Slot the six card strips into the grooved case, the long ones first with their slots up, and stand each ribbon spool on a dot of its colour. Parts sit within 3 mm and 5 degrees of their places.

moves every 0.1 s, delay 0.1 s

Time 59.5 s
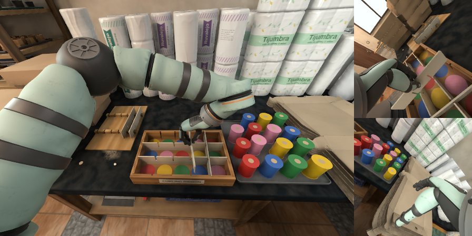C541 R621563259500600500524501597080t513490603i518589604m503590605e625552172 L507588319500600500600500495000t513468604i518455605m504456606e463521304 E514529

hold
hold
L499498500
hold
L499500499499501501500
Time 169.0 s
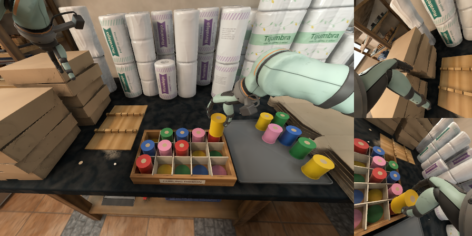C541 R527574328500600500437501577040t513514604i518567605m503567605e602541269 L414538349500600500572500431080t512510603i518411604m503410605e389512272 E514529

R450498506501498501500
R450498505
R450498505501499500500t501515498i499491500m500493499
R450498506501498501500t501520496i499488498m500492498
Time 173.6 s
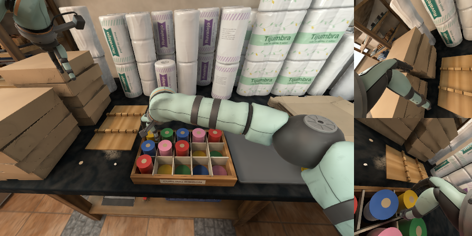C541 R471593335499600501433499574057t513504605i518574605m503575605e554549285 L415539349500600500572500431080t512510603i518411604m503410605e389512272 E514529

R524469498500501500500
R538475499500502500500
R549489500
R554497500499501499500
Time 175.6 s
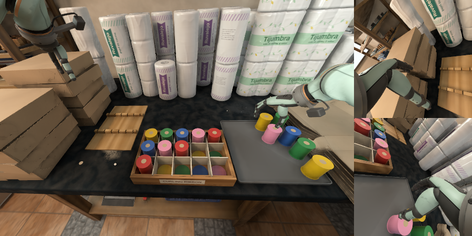C541 R582586337499600500442500582059t513503605i518575605m503575605e620550251 L414539349500600500572500431080t512510603i518411604m503410605e389512272 E514529

R524513499
R511510499
R503504499
hold
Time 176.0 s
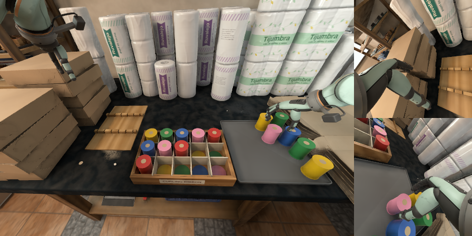C541 R589590337500600500442500582059t513503605i518575605m503575605e622553249 L414539349500600500572500431080t512510603i518411604m503410605e389512272 E514529

hold
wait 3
R499498499
hold
hold
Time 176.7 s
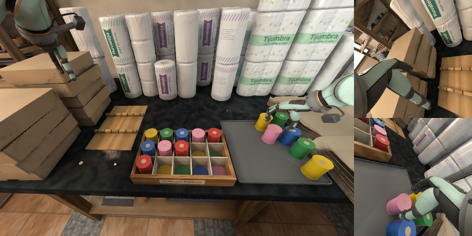C541 R588590337500600500443500582059t513503605i518575605m503575605e622553249 L414539349500600500572500431080t512510603i518411604m503410605e389512272 E514529

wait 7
R499500499
R499507499
R500514500t500502500i500497500m500497500
R500516500t500504500m500498500
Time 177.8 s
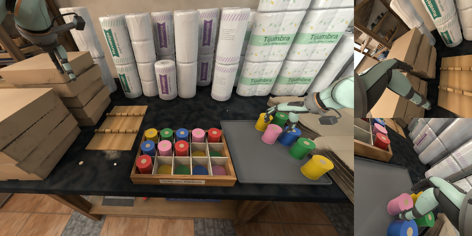C541 R588594338500600500443500582058t513504605i518575605m503575605e621555249 L414539349500600500572500431080t512510603i518411604m503410605e389512272 E514529

R500515499t501517499i500489500m500494499
R500509499t500502500i500498500m500498500
Rt501513499i500491500m500494500
Rt499494500i500503500m500501501
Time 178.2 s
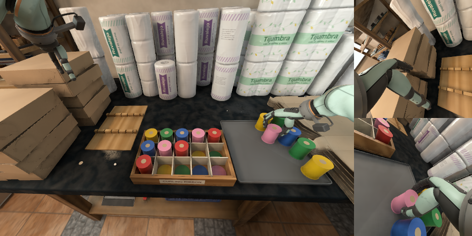C541 R588598338500600500443500582043t513513605i518568606m503569605e621557249 L414539349500600500572500431080t512510603i518411604m503410605e389512272 E514529

Rt500498500i500501500m500498500
Rt500506499i500495499m500498499
Rt502525495i499483497m500491498
Rt503538488i499475494m500487497
R500497499t504539485i499474493m500486497
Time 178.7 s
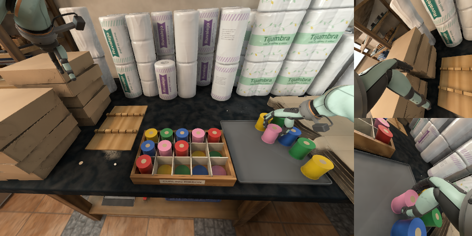C541 R588598338500600500443500582040t513514604i518567605m503568605e621557249 L414539349500600500572500431080t512510603i518411604m503410605e389512272 E514529

R500489499t503536487
R499479498500499499500t502530491i499479496m501489498
R496467496500497499500t501523494i499483497m501491499
R491458494500495500500t501516496i500488498m501494499e498480503
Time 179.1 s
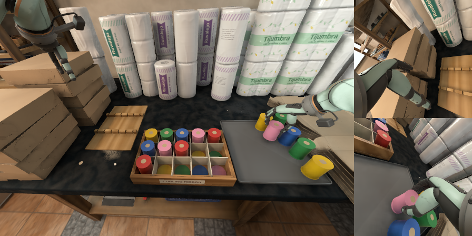C541 R588592338501600500442500581039t513515605i518566605m503568605e621555249 L414539349500600500572500431080t512510603i518411604m503410605e389512272 E514529

R482458488500493500500t500512498i500491499m501495499
R472464482500492500500t500509498i500493499m501496499
R464476478500492500500t500507499i499495499m501497499
R459487475500491501500t500506500i499496500m500498500
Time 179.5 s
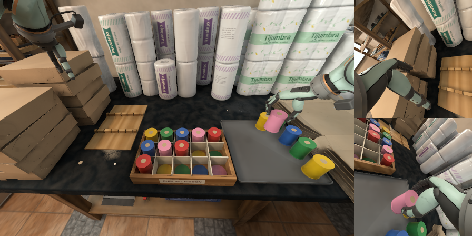C541 R576575330501600500432500574041t512513604i518566605m503568605e621545248 L414538348500600500572500431080t512510603i518411604m503410605e389512272 E514529

R457494474500492501500t501509500i499494500m500497500
R457498474500493500500t501516497i499490499m500495499
R457499474499493500500t502524494i499485497m500492498
R456499474499493501500t502523495
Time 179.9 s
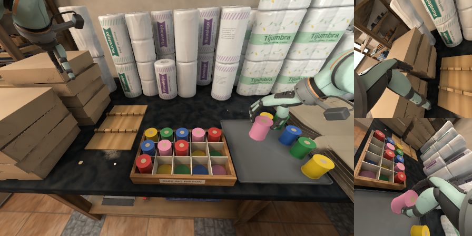C541 R557574319501600500424501565040t513514604i517566605m503567605e620543249 L414538349500600500572500431080t512510603i518411604m503410605e389512272 E514529

R456499473500494501500t502520496i500487498
R457500473500494501500t501518497i500488498m501494499
R458501474499493501500t501515497i500490498m501495499
R461502477500492500500t501513498i499492499m501496500
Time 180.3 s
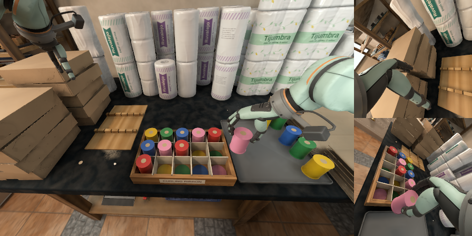C541 R540574309501600501419500559040t513513605i518566605m503567605e618542253 L414538349500600500572500431080t512510603i518411604m503410605e389512272 E514529

R472505483500495500500t501511498i499493499
R483506489
R492504494t501512498i500492499
R499500497500500501500t501515498i500491499m500495499
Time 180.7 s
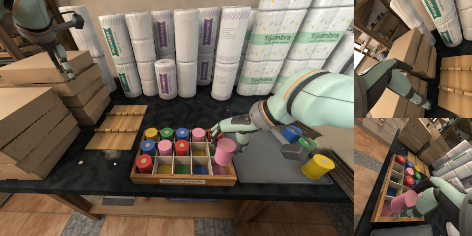C541 R529577303501600500416501554041t513513604i518566605m504567606e614542258 L414538349500600500572500431080t512510603i518411604m503410605e389512272 E514529

Rt501517497i500489498m500494498
Rt501518497
Rt501517497
hold
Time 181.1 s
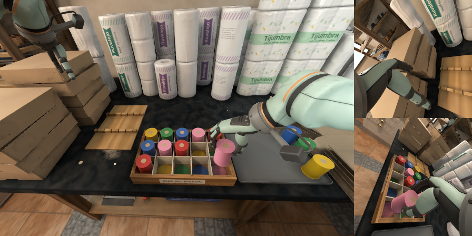C541 R529577303500600500416500554040t513513604i518566605m503567605e614543258 L414538349500600500572500431080t512510603i518411604m503410605e389512272 E514529

hold
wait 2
R500507498
R500516497501500499500
R500524497
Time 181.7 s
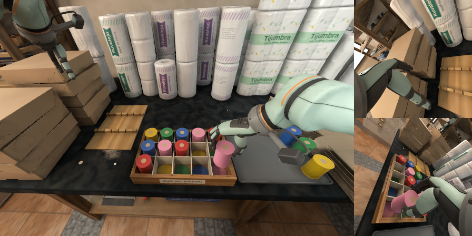C541 R529580303500600500416500554040t513513604i518566605m503567605e614543258 L414538349500600500572500431080t512510603i518411604m503410605e389512272 E514529

R501530498
R501527498
R500520499
R500514499
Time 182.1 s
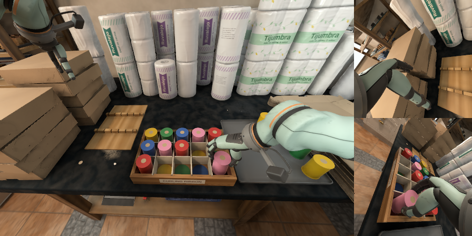C541 R529593302501600501416500554040t513513604i518566605m503567605e614552258 L414538349500600500572500431080t512510603i518411604m503410605e389512272 E514529

R500509498t501512498i499492499m500496499
R500504498t500504500i500497500m500499500
Rt500499500i500501500m500501500
R501499499t500499500i500501500m500501500
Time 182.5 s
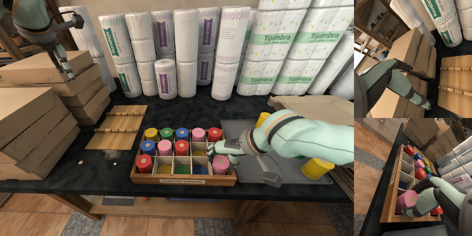C541 R529596302501600501416500554043t513512605i518567605m503568605e615554258 L414538349500600500572500431080t512510603i518411604m503410605e389512272 E514529

Rt500499500i500502500m500502500
Rt500498500i500502500m500503500
Rt500494500i500505500m500505500
Rt500495500m500504500
R500498499m500501500
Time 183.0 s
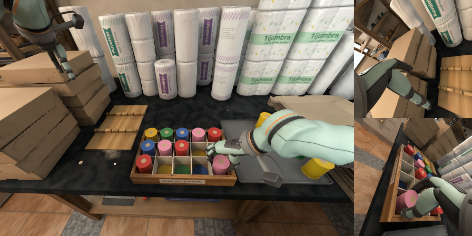C541 R529596302501600501416500554052t513507605i518572605m503573605e615554258 L414538349500600500572500431080t512510603i518411604m503410605e389512272 E514529

hold
R500497499t500497500i499503500m500502500
R500490499m500503500
R501482499500501500500
R503478500500505500500i500501500
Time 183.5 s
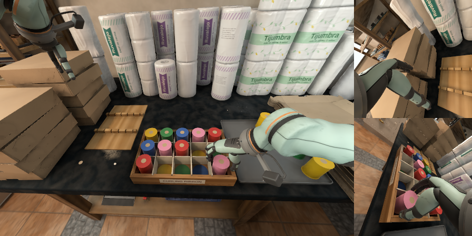C541 R529594302501600501416500554057t513504605i518574605m503574605e615553258 L414538349500600500572500431080t512510603i518411604m503410605e389512272 E514529

R506476503500509500500
R512481510500512500500
R520488516500515500500
R529493523500518500500
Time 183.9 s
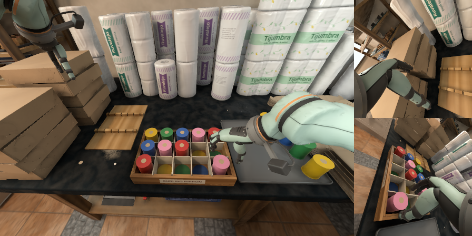C541 R533585306501600500425500566059t513503605i518575605m503575605e616545256 L414538349500600500572500431080t512510603i518411604m503410605e389512272 E514529

R535497529500519500500
R537499531501519500500
R537499531501518500500
R537498531501519500500
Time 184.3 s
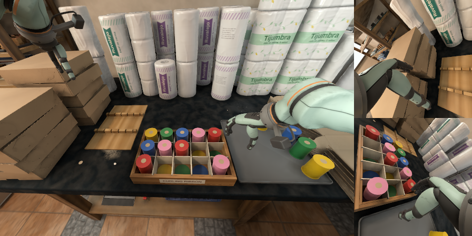C541 R546584317501600500444500583059t513503605i518575605m503575605e618544254 L414538349500600500572500431080t512510603i518411604m503410605e389512272 E514529

R537499531500519500500
R537499531500519500500
R537499531501519499500
R537499531501519499500
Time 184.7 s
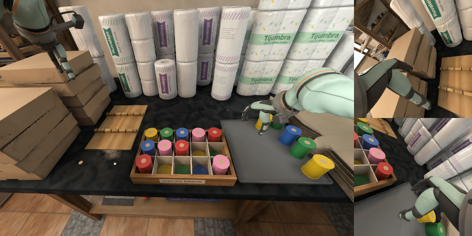C541 R562584332500600499470501595059t513503605i518575605m503575605e618544253 L414538349500600500572500431080t512510603i518411604m503410605e389512272 E514529

R536499530501519500500
R532499527501519500500e490498512
R528499524501518499500
R524502521501516499500
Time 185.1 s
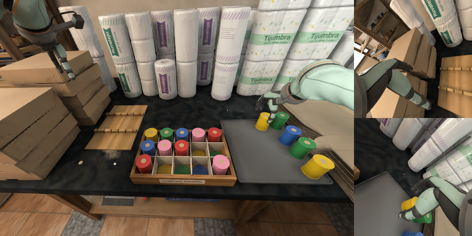C541 R578584345500600499499501600059t513503605i518575605m503575605e615544257 L414539349500600500572500431080t512510603i518411604m503410605e389512272 E514529

R522505518501512500500
R517511514501506500500
R511514509501502499500
R506508504
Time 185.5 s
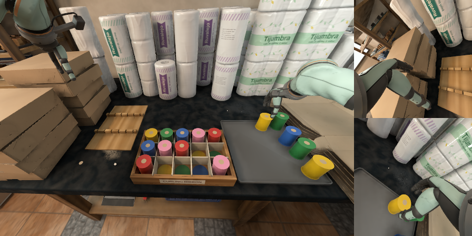C541 R588588355500600500517500599059t513503605i518575605m503575605e611547262 L414539349500600500572500431080t512510603i518411604m503410605e389512272 E514529

R502502500
hold
hold
hold
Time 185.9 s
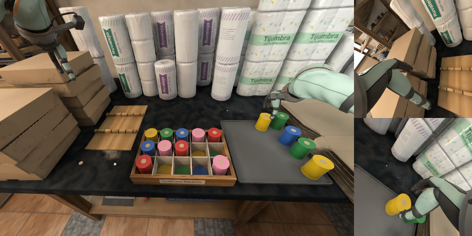C541 R589590356500600500517500598059t513503605i518575605m503575605e611548262 L414539349500600500572500431080t512510603i518411604m503410605e389512272 E514529

hold
hold
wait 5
R500506498
R500514498t500502500i500497500m500497500
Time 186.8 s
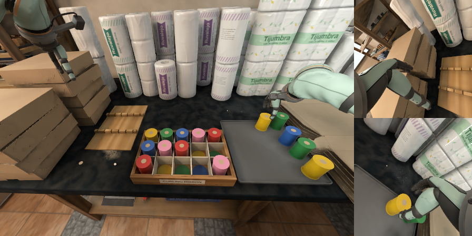C541 R589590356500600500517500598059t513503605i518575605m503575605e611548262 L414539349500600500572500431080t512510603i518411604m503410605e389512272 E514529

R500517499t500504500m500498500
R500516499t501518499i500489500m500494500
R500509498t500501500i500499500m500499500
Rt501514498i500490499m500493499
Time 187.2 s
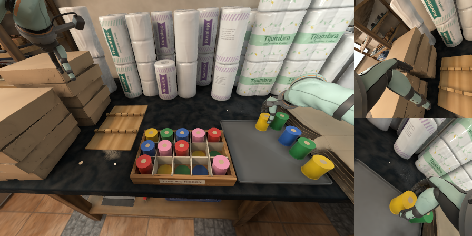C541 R589598355500600500517500598045t513512605i518569605m503572605e611551262 L414539349500600500572500431080t512510603i518411604m503410605e389512272 E514529

Rt499494500i500503500m500501500
Rt500498500i500501500m500498500
R500498499t500506500i500495500m500498501
Rt501525495i500483498m500492499
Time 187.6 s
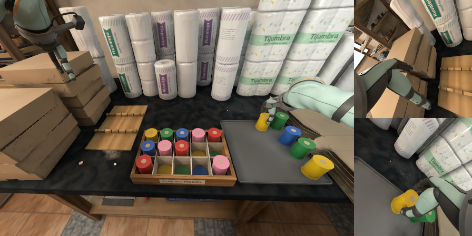C541 R589598355500600500517500598047t513510605i518570605m503570605e611552262 L414539349500600500572500431080t512510603i518411604m503410605e389512272 E514529

Rt503538487i499474494m501487497
R500497499t504539485i499473492m501486496
R500488499500499500500t504534488i499475494m501486497
R499477498500498500500t503528492i499479496m500489498
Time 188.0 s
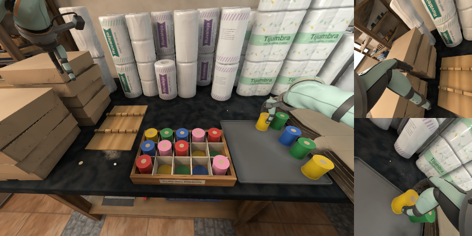C541 R589597355500600500517500599039t513515604i518567605m503568605e611551262 L414539349500600500572500431080t512510603i518411604m503410605e389512272 E514529

R496465496500495500500t502521495i499484497m500492499
R490456493500492500500t501515497i499488498m500494499
R480458489500491500500t500511498i500491499m501496499
R470467484500490500500t500508498i500493499m501497499
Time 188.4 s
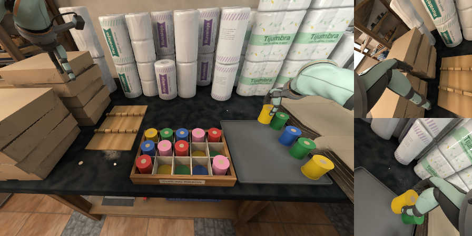C541 R587584354500600500510500600040t513514605i517567605m503568605e612546261 L414539349500600500572500431080t512510603i518411604m503410605e389512272 E514529

R463478481500488500500t500507499i500495499
R459488479499486500500m500498500e498493501
R456495478499487501500t501512499i500493500m500496500e497495502
R454498477500489501500t501519496i499488498m500494499e495498505
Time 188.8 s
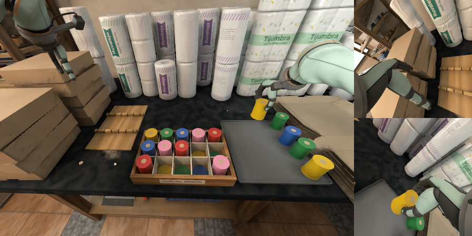C541 R569574345501600500489500599042t513513604i518567605m503568605e611540260 L414539349500600500572500431080t512510603i518411604m503410605e389512272 E514529

R453499476500490501500t502525494i499483497m500491498e493498507
R452499476500489500500t502523494i499484497m500492498e491498509
R452499476500489500500t502521495i499486497e488497511
R453499476499490501500t501518497i500487498m501493499
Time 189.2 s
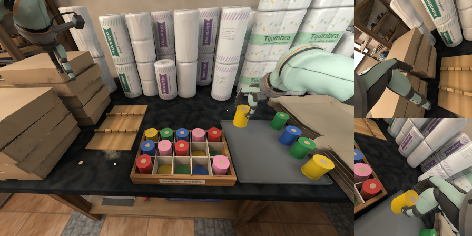C541 R547574335501600501473499596040t513514604i518566605m503568605e608538263 L414538349500600500572500431080t512510603i518411604m503410605e389512272 E514529

R453498476499490501500t501516497i500489498m501494499
R453499476500490500500t501513498i500491499m501496499
R454499477500490500500t501510498i499493499m500497499
R454499477499490501500t500509499i499495500
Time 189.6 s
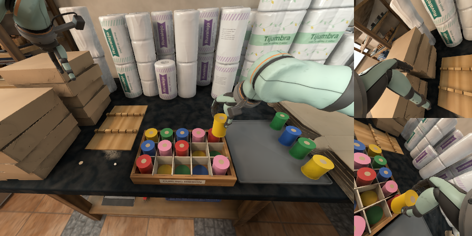C541 R526574325501600501459500591041t513513605i518566605m503568605e600536269 L414539349500600500572500431080t512510603i518411604m503410605e389512272 E514529

R453498476500490501500t500511499i499493500
R454498476500490501500t501516498i499490499m500495500
R454498476500490501500t502521496i499486498m501493499
R455499476500489500500
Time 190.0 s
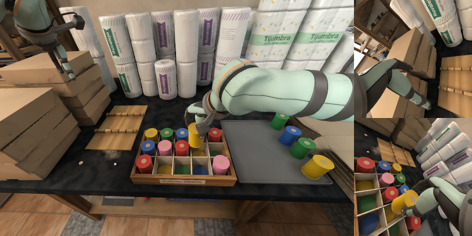C541 R505574315500600500445500584041t513514605i518567606m503568605e588534276 L414539349500600500572500431080t512510603i518411604m503410605e389512272 E514529

R458500478500489500500t501518497i500488498
R463501481500490501500t501515497i500489498m500495499
R473504485500494501500t501513498i500491498
R483507490t500511498i499492499m500496499
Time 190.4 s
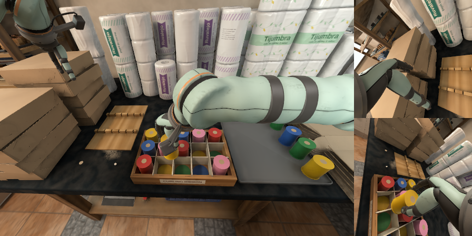C541 R487575307501600500433500574040t513514605i518566606m503568605e576534280 L414539349500600500572500431080t512510603i518411604m503410605e389512272 E514529

R493504495i499493499
R499500498t501513498i499492499
Rt501516497i500490498m500495499
Rt501518496i500488498m500494499
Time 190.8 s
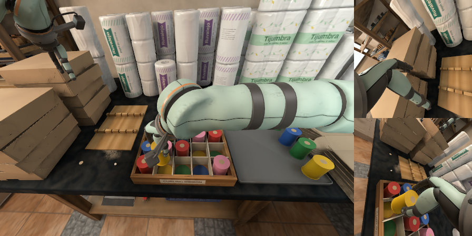C541 R484577305500600500433500574041t513513605i518566605m503568605e574535281 L415539349500600500572500431080t512510603i518411604m503410605e389512272 E514529

Rt501519496
Rt501518497
Rt501517497
R502498498
Rt501515498i499490499m501495499
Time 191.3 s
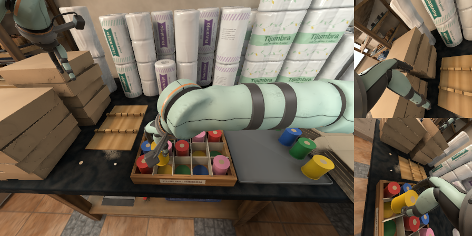C541 R484577305500600500433500574040t513514605i518566605m503567605e574535281 L414539349500600500572500431080t512510603i518411604m503410605e389512272 E514529

Rt501514498i499491499
R501499499t501513498
Rm500496499
Rt501514498
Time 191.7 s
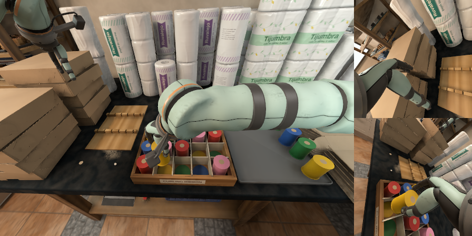C541 R484577305500600500433500574041t513513605i518566605m503568605e575535281 L414539349500600500572500431080t512510603i518411604m503410605e389512272 E514529

Rt501515498m500495499
Rt501515497
hold
R501504498
R500513498t501516497i500490498
R500523498t501517497i500489498
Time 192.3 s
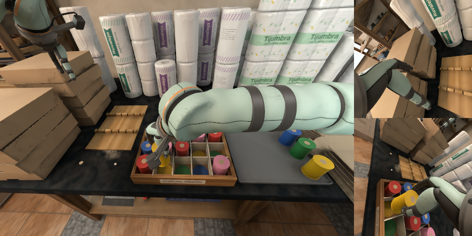C541 R484579305500600500433500574041t513514604i518566605m503568605e575535281 L414539349500600500572500431080t512510603i518411604m503410605e389512272 E514529

R501530498m501494499
R501528498
R501521499
R501515499
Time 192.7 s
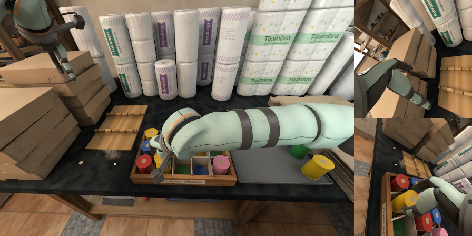C541 R484592305500600500433500574040t513514604i518566605m504568605e575543282 L414539349500600500572500431080t512510603i518411604m503410605e389512272 E514529

R500510498t501514498i499491499m500495499
R500505498t500506500i499496500m500498500
Rt500499500i500501500m500501500
Rt500499500
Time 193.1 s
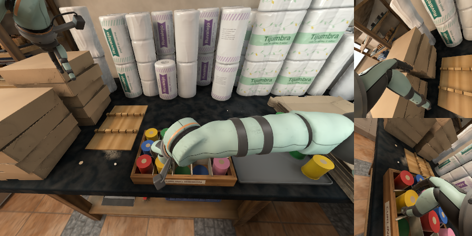C541 R484596305500600500433500574043t513512605i518567605m504568605e575547283 L414539349500600500572500431080t512510603i518411604m503410605e389512272 E514529

Rt500499500i500502500m500502500
Rt500498500i500502500m500503500
Rt500495500i500505500m500505500
Rt500495500m500504500
Rm500501500
hold
Rt500498500i499502500m500501500
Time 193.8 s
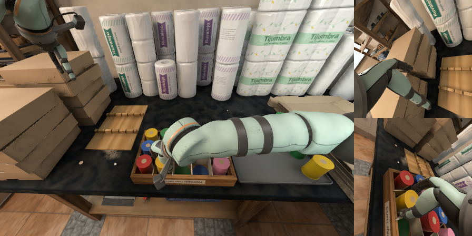C541 R484596305500600500433500574054t513506605i518573605m504573605e575547283 L414539349500600500572500431080t512510603i518411604m503410605e389512272 E514529

R501492499t500497500i499503500m500503500
R501484499
R503478498500499500500
R507475498
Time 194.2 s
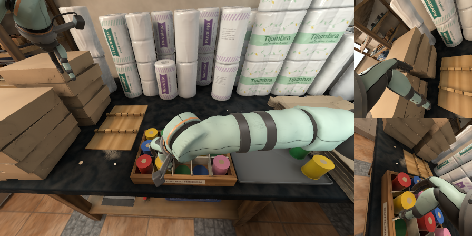C541 R485590305500600500432500574059t513504605i517575605m504576605e575543282 L414539349500600500572500431080t512510603i518411604m503410605e389512272 E514529

R522480498500499500500
R540486498500498500500
R550492498
R553497498500499500500
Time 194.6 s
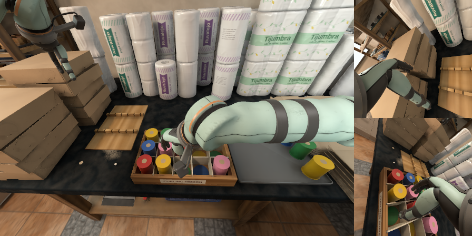C541 R497584304500600500431500572059t513504605i517575605m504576605e585540279 L415539349500600500572500431080t512510603i518411604m503410605e390512272 E514529

R553498497500498500500
R553499497
R553499498499498499500
R554499498
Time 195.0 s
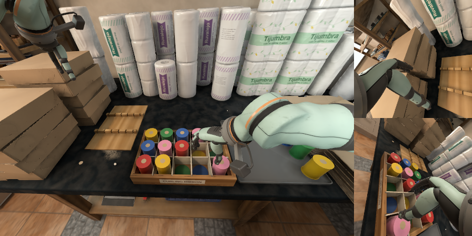C541 R520584304500600501429499571059t513504605i517575605m504576605e605542267 L414539349500600500572500431080t512510603i518411604m503410605e389512272 E514529

R554499497500499500500
R554500497500498500500
R553500498
R553499498500499499500
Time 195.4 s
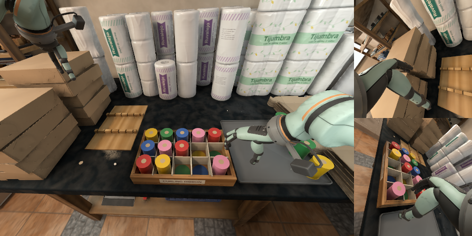C541 R546584303499600500427499569059t513504605i517575605m504576605e623544244 L414539349500600500572500431080t512510603i518411604m503410605e389512272 E514529

R553498498500498499500
R552499498
R552499498500499500500
R553499498500498500500
